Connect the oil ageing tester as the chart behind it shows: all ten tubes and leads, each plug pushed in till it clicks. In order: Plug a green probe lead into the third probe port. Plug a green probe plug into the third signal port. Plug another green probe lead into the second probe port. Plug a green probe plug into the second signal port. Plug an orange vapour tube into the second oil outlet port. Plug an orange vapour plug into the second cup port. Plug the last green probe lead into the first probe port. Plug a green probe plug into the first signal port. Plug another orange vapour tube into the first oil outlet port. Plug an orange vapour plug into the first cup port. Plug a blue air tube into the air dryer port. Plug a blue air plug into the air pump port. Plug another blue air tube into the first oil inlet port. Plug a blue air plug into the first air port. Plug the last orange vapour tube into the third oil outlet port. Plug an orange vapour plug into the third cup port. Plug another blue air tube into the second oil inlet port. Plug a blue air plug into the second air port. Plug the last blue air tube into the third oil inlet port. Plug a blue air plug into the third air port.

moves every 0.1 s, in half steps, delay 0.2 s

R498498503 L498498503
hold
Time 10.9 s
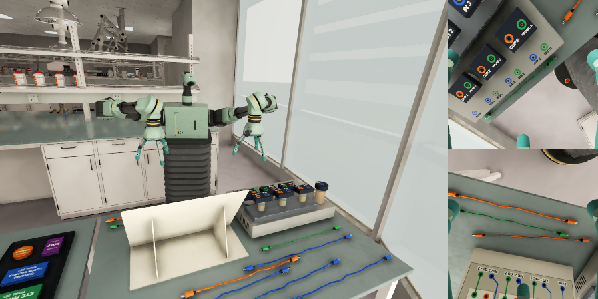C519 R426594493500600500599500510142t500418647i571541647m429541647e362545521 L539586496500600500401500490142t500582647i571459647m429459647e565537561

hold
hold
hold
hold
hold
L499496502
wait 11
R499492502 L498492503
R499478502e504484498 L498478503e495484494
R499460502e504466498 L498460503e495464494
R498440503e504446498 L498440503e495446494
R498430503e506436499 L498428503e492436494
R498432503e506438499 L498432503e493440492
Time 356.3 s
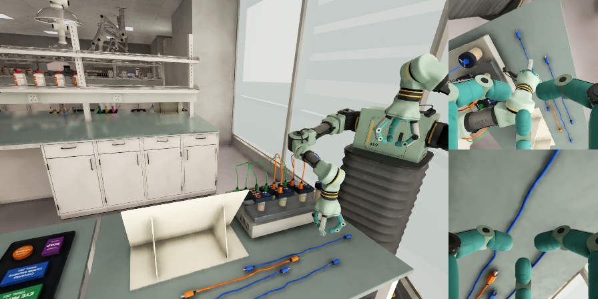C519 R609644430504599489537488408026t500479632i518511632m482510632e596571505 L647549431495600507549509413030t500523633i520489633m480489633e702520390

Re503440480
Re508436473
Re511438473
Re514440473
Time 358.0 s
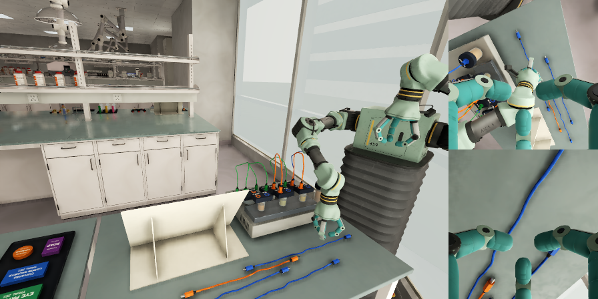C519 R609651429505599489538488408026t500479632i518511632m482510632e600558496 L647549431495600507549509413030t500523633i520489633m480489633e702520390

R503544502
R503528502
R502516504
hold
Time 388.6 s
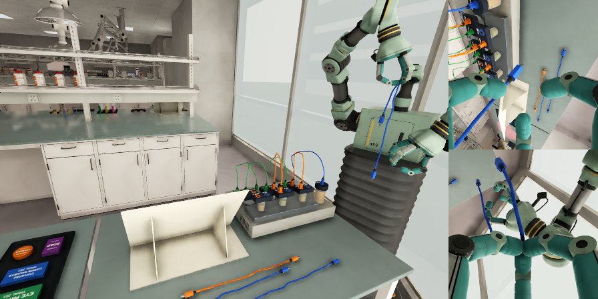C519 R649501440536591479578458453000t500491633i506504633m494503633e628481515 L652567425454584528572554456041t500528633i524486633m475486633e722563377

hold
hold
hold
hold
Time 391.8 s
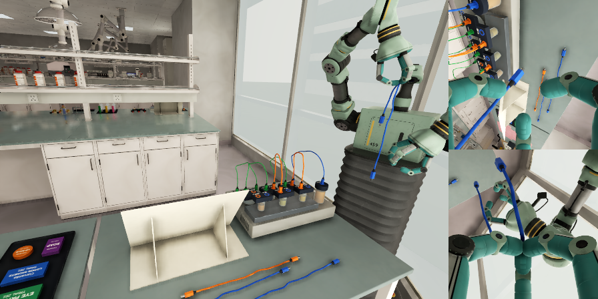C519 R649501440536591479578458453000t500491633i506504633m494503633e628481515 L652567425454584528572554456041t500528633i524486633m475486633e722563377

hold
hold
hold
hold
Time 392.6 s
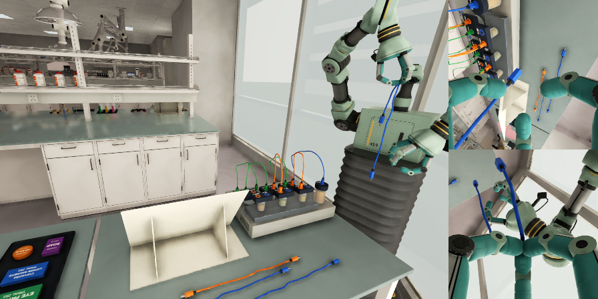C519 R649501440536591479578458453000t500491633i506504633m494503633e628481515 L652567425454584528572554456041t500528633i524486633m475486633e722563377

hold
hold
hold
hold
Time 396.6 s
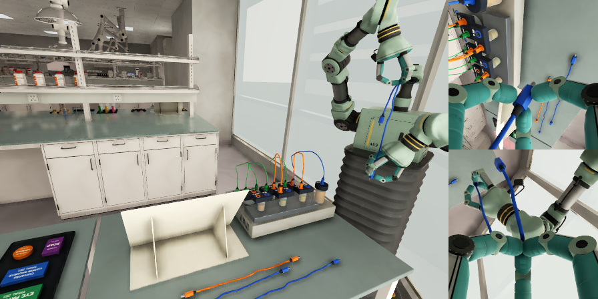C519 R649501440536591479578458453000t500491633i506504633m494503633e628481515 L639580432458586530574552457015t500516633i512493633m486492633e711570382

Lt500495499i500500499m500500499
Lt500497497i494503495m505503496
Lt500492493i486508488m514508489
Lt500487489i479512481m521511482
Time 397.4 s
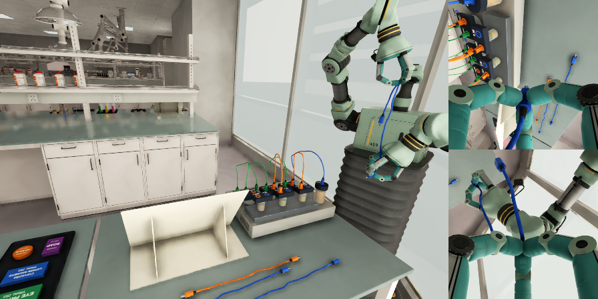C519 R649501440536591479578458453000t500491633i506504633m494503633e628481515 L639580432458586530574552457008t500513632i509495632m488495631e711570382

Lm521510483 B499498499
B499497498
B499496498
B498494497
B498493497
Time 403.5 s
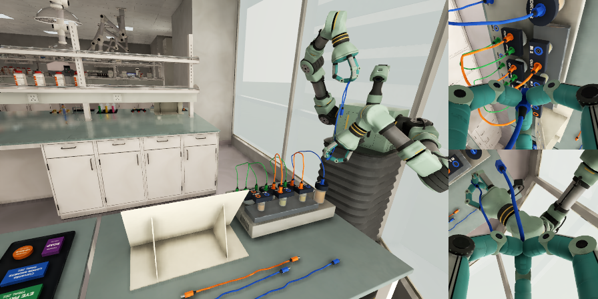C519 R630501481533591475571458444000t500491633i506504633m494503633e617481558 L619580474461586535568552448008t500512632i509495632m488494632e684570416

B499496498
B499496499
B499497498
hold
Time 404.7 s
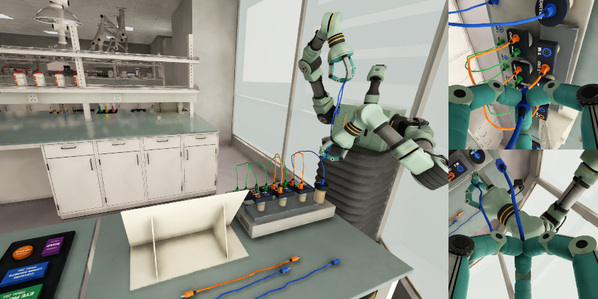C519 R628501485533591474571458443000t500491633i506504633m494503633e617481561 L617580478462586535568552448008t500512632i509494632m488494632e682570419

B499498499
B498497498
B498495497
B498494497
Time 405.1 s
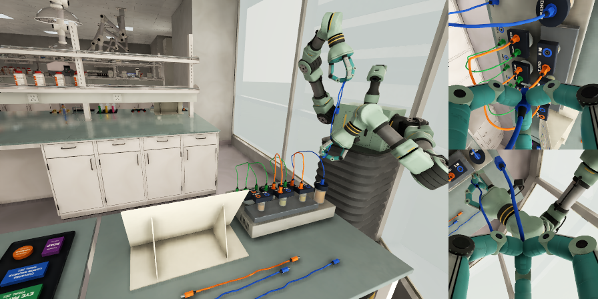C519 R628501485533591474571458443000t500491633i506504633m494503633e617481562 L617580479462586535568552448008t500512632i509494632m488494632e681570420

B498492496
B497492495
B497491495
B497491495
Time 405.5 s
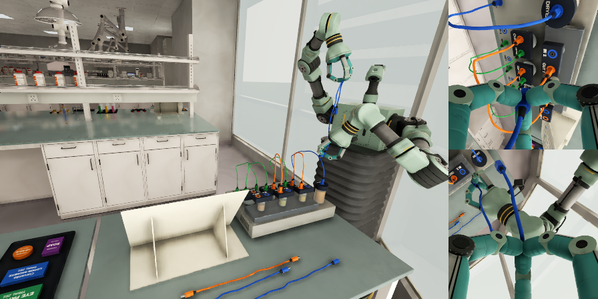C519 R627501489533591474570458442000t500491633i506504633m494503633e616481566 L616580483462586536567552447008t500512632i509494632m488494632e679570423

B497489495
B497489494
B497489494
B497489494
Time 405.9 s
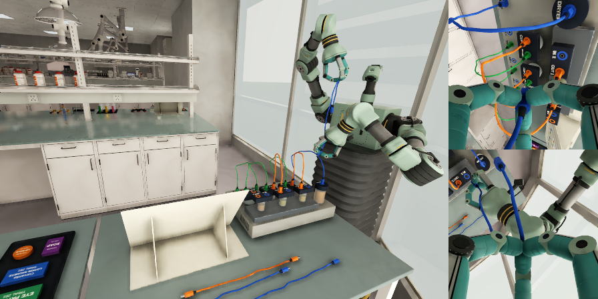C519 R625501494532591474569458441000t500491633i506504633m494503633e615481572 L614580488463585536566552446008t500512632i509494632m488494632e676570428

B496489494
B496489495
B497490495
R504498505499500502500 B497490495
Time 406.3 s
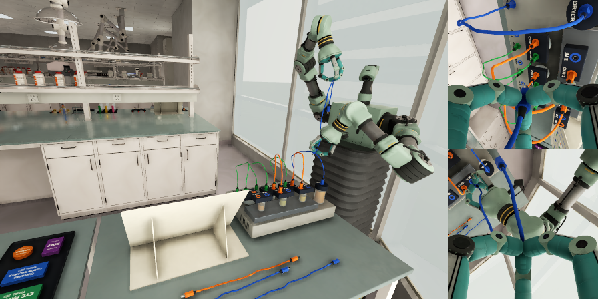C519 R623501500532591473568458440000t500491633i506504633m494503633e614481578 L611580494464586537565552445008t500512632i509494632m488494632e673570433

B497491495
B497492495
B498493496
R503498502 B498494496
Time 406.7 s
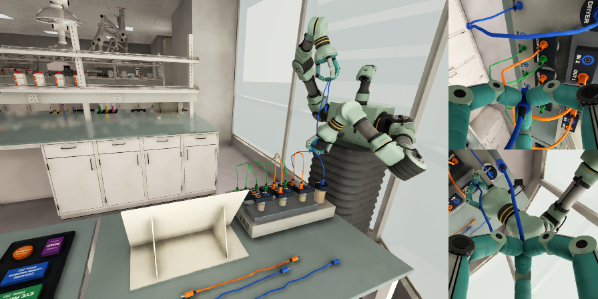C519 R621501505531591472568458439000t500491633i506504633m494503633e614481583 L610580499464586537565552444008t500512632i509494632m488494632e671570437

Lt500487488i479510482m523508481 B499495497
B499496498
B499497499
hold
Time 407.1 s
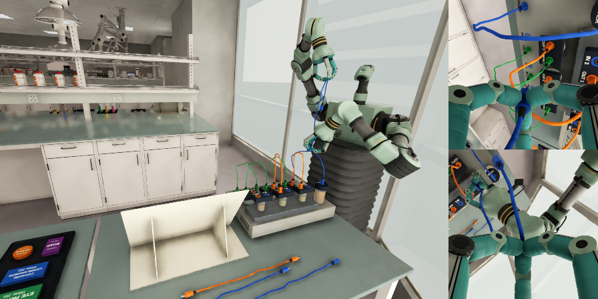C519 R620501508531591472567458439000t500491633i506504633m494503633e613481586 L609580503464586537564552443008t500512632i509494632m488494632e669570439

hold
B500499500
hold
B500499499
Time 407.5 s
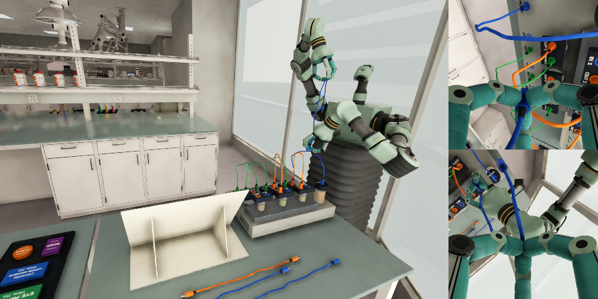C519 R620501509531591472567458439000t500491633i506504633m494503633e613481586 L609580503464586538564552443008t500512632i509494632m488494632e669570440

B499499499
B499498499
B499497499
hold
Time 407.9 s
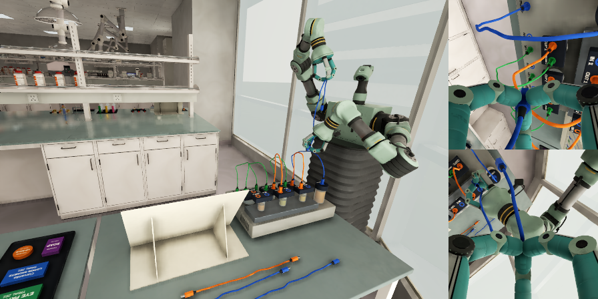C519 R620501509531591472567458438000t500491633i506504633m494503633e613481587 L608580504464586538564552443008t500512632i509494632m488494632e668570440

B499497498
B499497498
B499496498
B499496498
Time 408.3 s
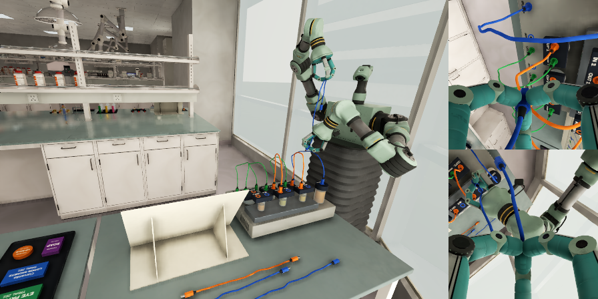C519 R619501511531591472567458438000t500491633i506504633m494503633e613481589 L608580505465586538564552443008t500512632i509494632m488494632e667570442

B499496498
B499496498
B499495498
B498495497
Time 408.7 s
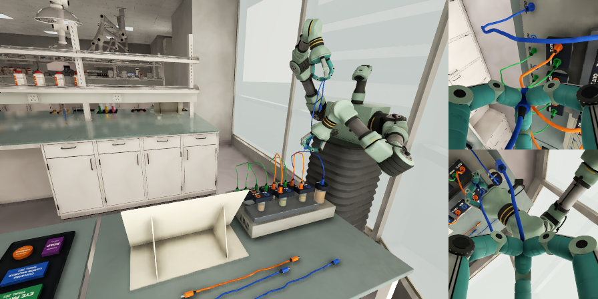C519 R619501513530591471566458438000t500491633i506504633m494503633e613481591 L607580507465586538563552442008t500512632i509494632m488494632e666570443

B498495497
B498495497
B498495497
B498495497
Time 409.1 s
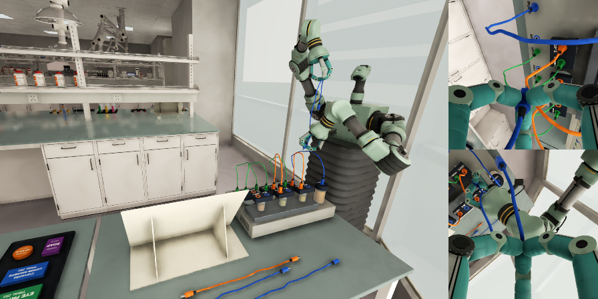C519 R618501516530591471566458437000t500491633i506504633m494503633e613481594 L606580511465586538563552442008t500512632i509494632m488494632e665570446

B499494497
Lt500487489m524507480 B499494497
B498494497
B498495497
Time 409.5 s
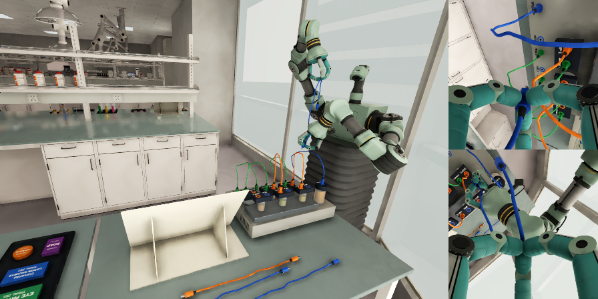C519 R617501518530591471565458437000t500491633i506504633m494503633e612481597 L606580513465586539562552441008t500512632i509494632m488494632e664570448

B498494497
B498494497
B498494497
B499495497
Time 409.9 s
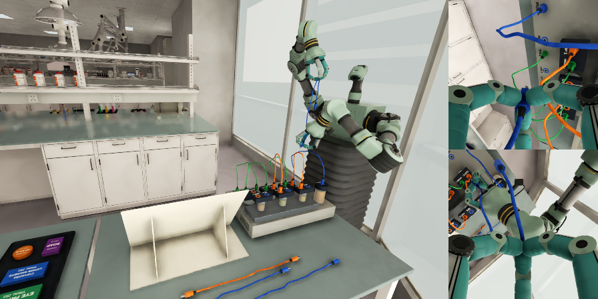C519 R616501522530591471565458436000t500491633i506504633m494503633e612481600 L605580516466586539562552441008t500512632i509494632m489493632e662570451

B499495497
B498495497
B498495498
B498495498
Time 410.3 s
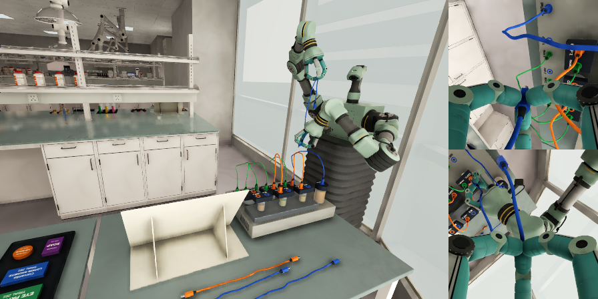C519 R615501525529591470564458436000t500491633i506504633m494503633e612481603 L604580519466586539562552440008t500512632i509494632m489493632e661570454

B499495498
B499495497
B499496497
B499496498
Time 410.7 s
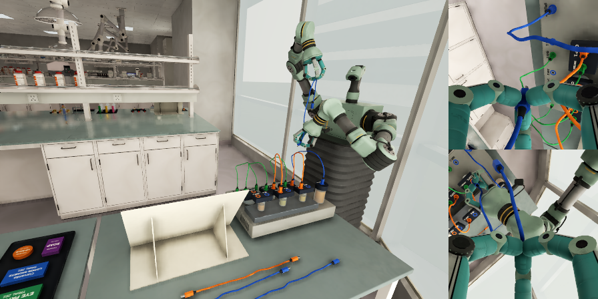C519 R615501527529591470564458435000t500491633i506504633m494503633e612481605 L603580522466586539561552440008t500512632i509494632m489493632e660570456

B499497498
B499497498
B499497498
B499497499
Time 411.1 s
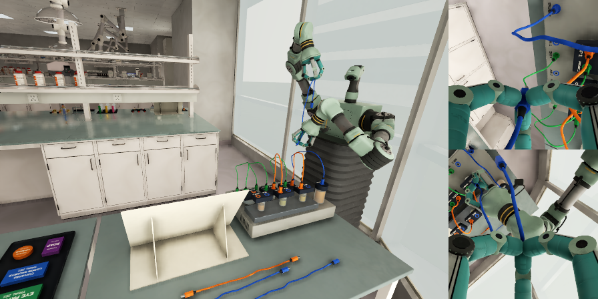C519 R614501529529591470563458435000t500491633i506504633m494503633e612481607 L602580524467586540561552440008t500512632i509494632m489493632e659570458

B499498499
B499498499
hold
B500498500
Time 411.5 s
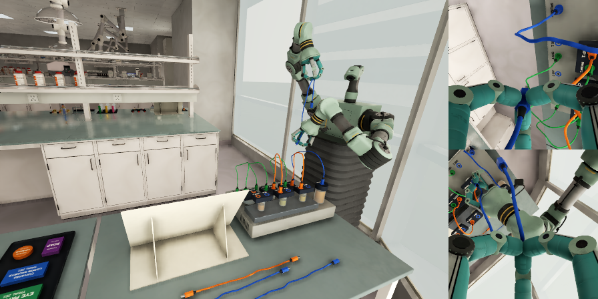C519 R614501531529591470563458435000t500491633i506504633m494503633e612481609 L602580526467586540560552439008t500512632i509494632m489493632e658570459

hold
hold
B498496497
B495485491
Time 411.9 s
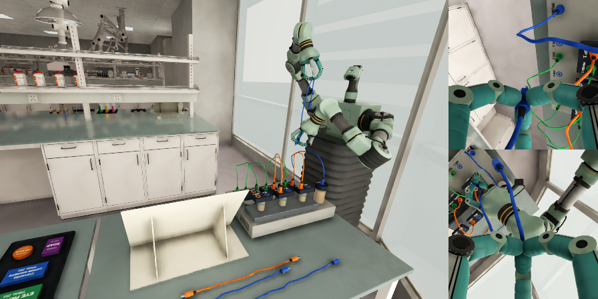C519 R614501531529591470563458435000t500491633i506504633m494503633e612481609 L602580526467586540560552439008t500512632i509494632m489493632e658570459

B490471484
Lt500488489i478509482m524508480 B488464481
B489468483
B494481490
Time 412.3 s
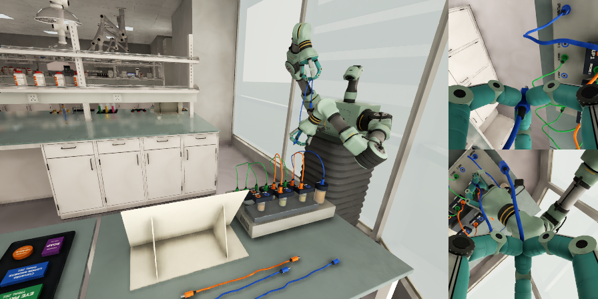C519 R612501539528591470561459432000t500491633i506504633m494503633e611481623 L600581535468585541559552438008t500512632i509494632m489493632e652570471

B499492500
B501495510
B502491519
B502486526
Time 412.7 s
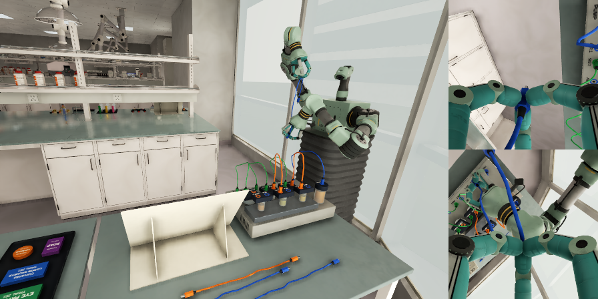C519 R610501552528591468560458432000t500491633i506504633m494503633e611481627 L597580547469586541558551437008t500512631i509494632m489493632e652570476

B503480533
B502474541
B503469548
B504465555
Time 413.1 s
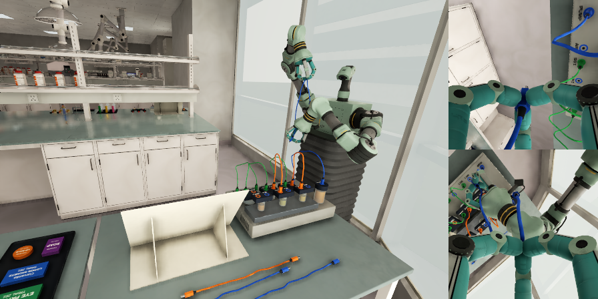C519 R611501548530591471565459436000t500491633i506504633m494503633e605481629 L599580543466585539562552441008t500512631i509494632m489493632e657570480

B505462561
B506459568
L500498500 B507457573
B508453577
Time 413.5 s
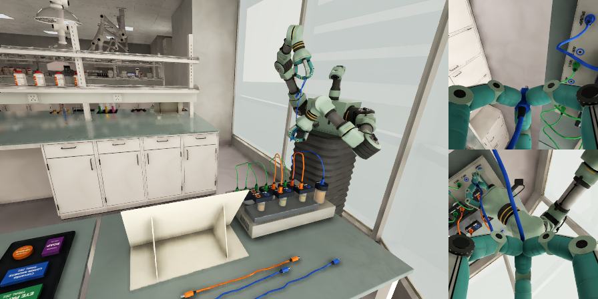C519 R612501549534591476574458447000t500491633i506504633m494503633e595481625 L602580542460586533571552452008t500512631i509494632m489493632e671570488

B507450581
B508448584
B508447587
B509445589
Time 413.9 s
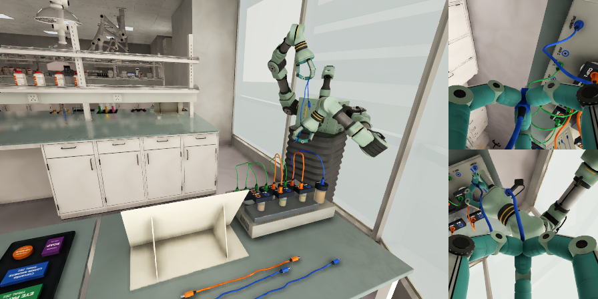C519 R615501549538591484584458465000t500491633i506504633m494503633e581481619 L606580539454586523579552468008t500512631i509494632m489493632e686570502

B509445591
B509445591
B509445591
B509445590
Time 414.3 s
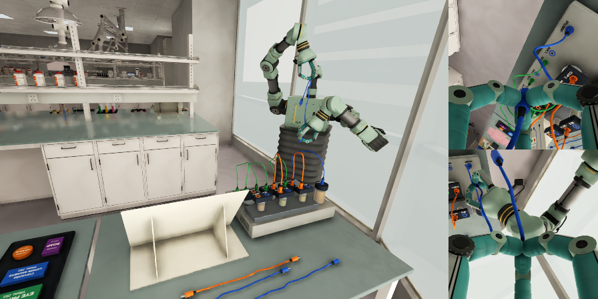C519 R618501549541591494590458487000t500491633i506504633m494503633e568481607 L612580537449586511585552489008t500512631i509494632m489493632e699570521

B509446588
B508447585
B508449582
B507452579
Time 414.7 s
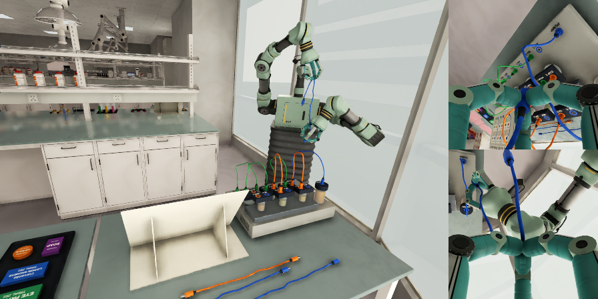C519 R621501550541591504590458509000t500491633i506504633m494503633e558481594 L618580537448586498585552510008t500512631i509494632m489493632e706570543

B507455575
B506458570
B506461564
B505464557
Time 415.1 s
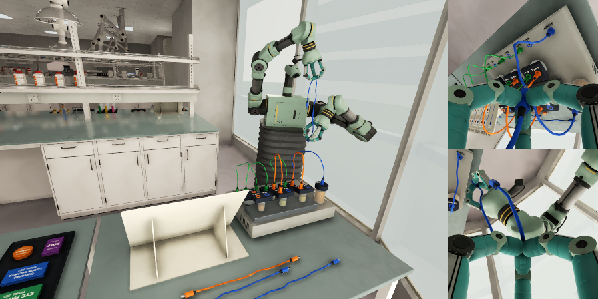C519 R623501551540591513586458529000t500491633i506504633m494503633e552481581 L623580538450586487581552528008t500512631i509494632m489493632e708570562

B504468551
B503473544
B502478537
B502482529
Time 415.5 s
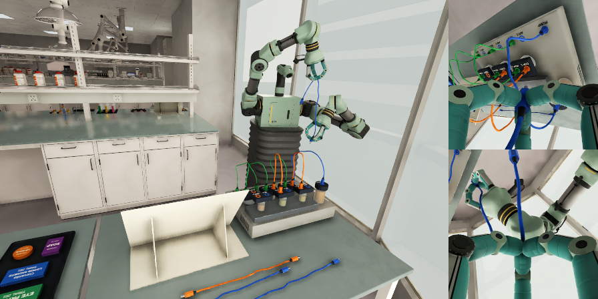C519 R625501552537591520580458543000t500491633i506504633m494503633e550481572 L626580539453586479575552542008t500512631i509494632m489493632e707570575

B501487521
Lt500488490i478509481 B501492513
hold
hold
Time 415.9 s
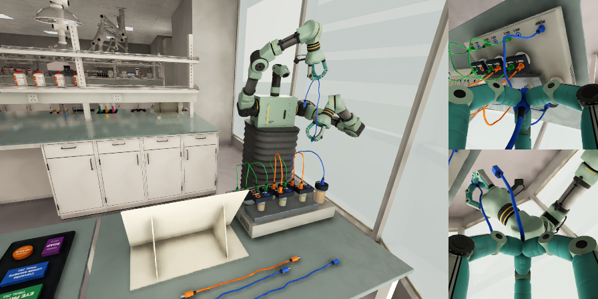C519 R625501553536591522577458548000t500491633i506504633m494503633e549481567 L628580540454586476572552546008t500512631i509494632m489493632e705570581

hold
hold
hold
hold
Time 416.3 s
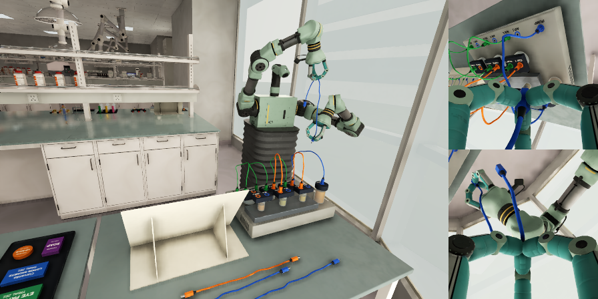C519 R626501553535591522577458548000t500491633i506504633m494503633e549481567 L628580540454586476572552547008t500512632i509494632m489493632e705570581

hold
hold
hold
hold
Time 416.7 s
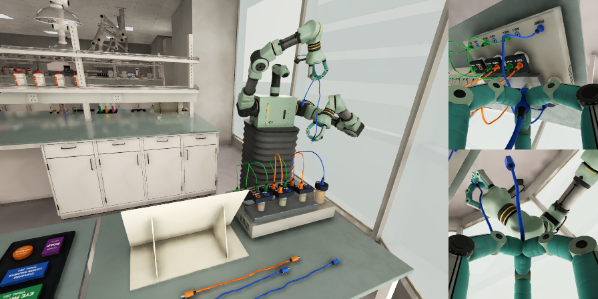C519 R626501553535591522577458548000t500491633i506504633m494503633e549481567 L628580540454586476572552547008t500512632i509494632m489493632e705570581

hold
hold
hold
hold
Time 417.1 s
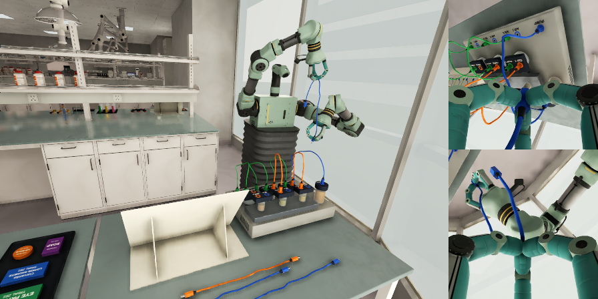C519 R626501553535591522577458548000t500491633i506504633m494503633e549481567 L628580540454586476572552547008t500512632i509494632m489493632e705570581

hold
hold
B502499493
B506495478
